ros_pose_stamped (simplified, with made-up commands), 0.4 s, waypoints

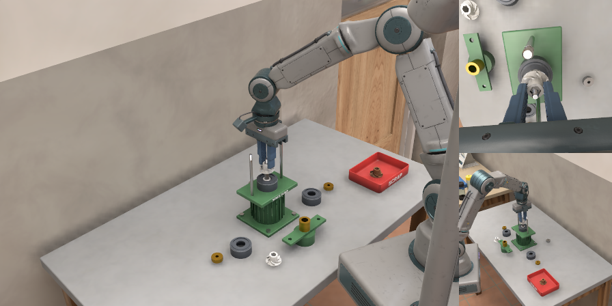R 465 272 970, 0 0 -100, 92 39 0, 21. Camera -646 733 1719, 82 -26 -51, -34 -94 -6
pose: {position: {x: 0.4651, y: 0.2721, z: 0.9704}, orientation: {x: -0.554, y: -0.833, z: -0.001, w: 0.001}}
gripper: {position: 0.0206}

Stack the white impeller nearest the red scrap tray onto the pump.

pose: {position: {x: 0.4651, y: 0.2724, z: 0.9462}, orientation: {x: -0.554, y: -0.832, z: -0.002, w: 0.000}}
gripper: {position: 0.0000}
